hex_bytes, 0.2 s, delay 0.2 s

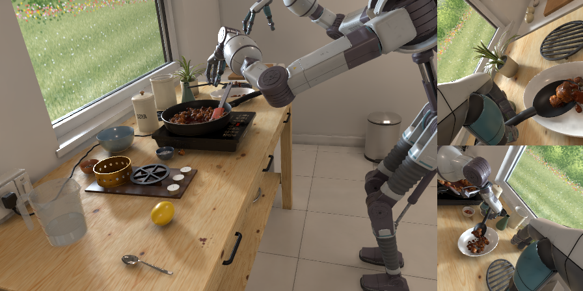R 197 247 1906, 1 100 0, -96 1 -28, 119, tips 21 -14 152, 30 130 154, 6 130 155. L -66 445 1675, -24 96 -14, 50 -1 -86, 13, tips 21 -38 153, 29 -71 154, 6 -73 154. Base. Camera 1461, -4 43 90, 100 10 0

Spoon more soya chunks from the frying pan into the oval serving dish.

80080080080080080000080080080080080080080080080082880577A8255C67EEFFF800800800800800800800800800800800800
